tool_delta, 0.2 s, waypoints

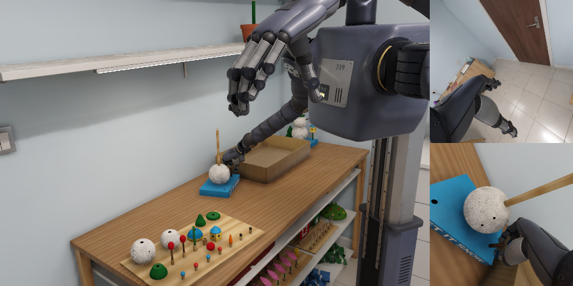R 50 663 1626, 7 92 38, -95 -6 32, 8, tips 15 30 124, 15 63 125, 7 43 68, -10 41 62, -21 39 56. L 79 91 463, 0 100 0, 95 0 32, 96, tips 15 12 123, 21 -106 124, 4 -106 125, -13 -107 122, -28 -104 102. Camera 1489, -1 30 95, 100 5 0

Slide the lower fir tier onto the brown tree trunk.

R499498464500500500510t500491500i500509500m499500503r500500501l500500503 L500499500
